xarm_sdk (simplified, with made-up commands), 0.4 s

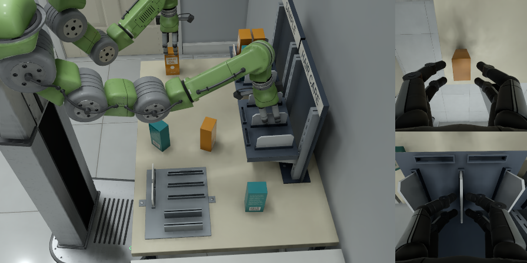R 660 15 195, 26 5 -96, -14 99 1, 15, tips 18 -15 146, 18 16 146, -18 16 146, -18 -15 146. L 302 405 135, 0 0 -100, 7 -100 0, 57, tips 18 37 147, 18 -37 146, -18 -37 146, -18 36 147. Base. Camera 501 -847 1158, -5 63 -78, 100 7 -1
right.set_servo_cartesian([659.5, 14.7, 194.5, 179.5, 15.2, -172.1])
right.set_gripper_position(103)
right.move_thumb(18.2, -15.4, 145.8)
right.move_index(18.4, 15.9, 145.9)
right.move_middle(-18.4, 15.7, 146.1)
right.move_ring(-18.4, -15.0, 146.2)
left.set_servo_cartesian([301.9, 405.2, 135.4, 179.9, -0.1, 4.2])
left.set_gripper_position(387)
left.move_thumb(18.5, 36.7, 146.5)
left.move_index(18.4, -36.8, 146.1)
left.move_middle(-18.4, -37.0, 146.5)
left.move_ring(-18.4, 36.4, 146.9)
base.move(0.0, 0.0, 0.0)

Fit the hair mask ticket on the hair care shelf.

right.set_servo_cartesian([641.5, 10.3, 229.4, 179.5, 15.2, -181.1])
right.set_gripper_position(147)
right.move_thumb(18.2, -19.4, 146.0)
right.move_index(18.4, 18.8, 146.8)
right.move_middle(-18.4, 19.4, 147.0)
right.move_ring(-18.4, -20.0, 146.4)
left.set_gripper_position(388)
left.move_thumb(18.4, 36.6, 146.5)
left.move_index(18.4, -36.2, 146.8)
left.move_middle(-18.4, -36.9, 147.0)
left.move_ring(-18.4, 36.7, 146.9)
base.move(0.1, 0.0, 0.0)
